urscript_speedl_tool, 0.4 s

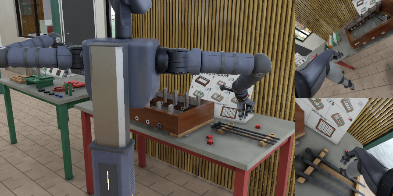R 514 584 1597, -1 100 0, 66 0 75, 17, tips 15 31 125, 23 63 125, 6 63 126, -10 40 66, -21 40 59. L -416 350 1695, 0 100 0, -56 0 -83, 96, tips 15 12 123, 21 -106 124, 4 -106 125, -13 -107 122, -28 -104 102. Base. Camera 683, 0 28 96, 100 1 0

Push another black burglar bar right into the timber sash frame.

speedl(in_tool([-0.018, 0.003, 0.045, 0.00, 0.02, 0.07]), a=5) # right
rq_move(209) # right
set_thumb([0.000, 0.000, 0.000]) # right
set_index([0.000, 0.000, 0.000]) # right
set_middle([0.000, 0.000, 0.000]) # right
set_ring([0.000, 0.000, 0.000]) # right
set_little([0.000, 0.000, 0.000]) # right
speedl(in_tool([0.000, 0.000, 0.000, 0.00, 0.00, 0.00]), a=5) # left
rq_move(0) # left
set_thumb([0.000, 0.000, 0.000]) # left
set_index([0.000, 0.000, 0.000]) # left
set_middle([0.000, 0.000, 0.000]) # left
set_ring([0.000, 0.000, 0.000]) # left
set_little([0.000, 0.000, 0.000]) # left
set_base([0.000, 0.000, 0.000])
